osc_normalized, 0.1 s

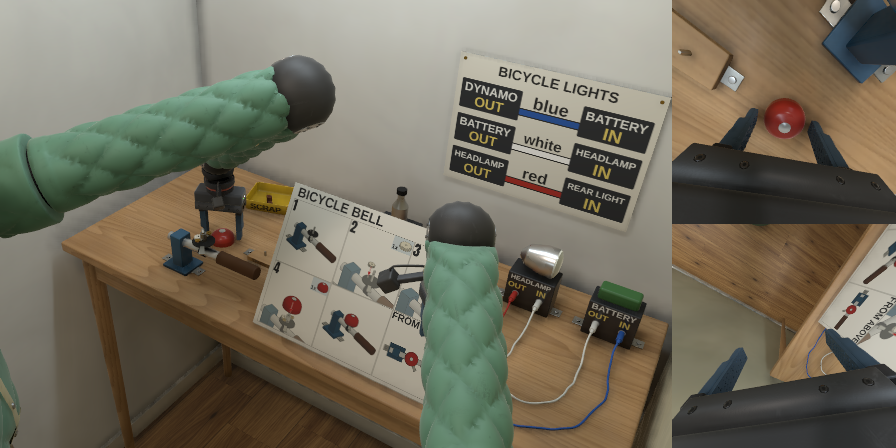R 792 10 252, 0 0 -100, 0 100 0, 110. L 507 708 25, 0 0 -100, -95 31 0, 70. Base. Camera 492 -628 917, 18 82 -55, 98 -19 4

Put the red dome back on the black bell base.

[0.000, 0.000, 0.000, 0.000, 0.000, 0.000, -1.00, 0.000, 0.000, -0.011, 0.000, 0.000, 0.000, -0.28, 0.000, 0.000, 0.000]
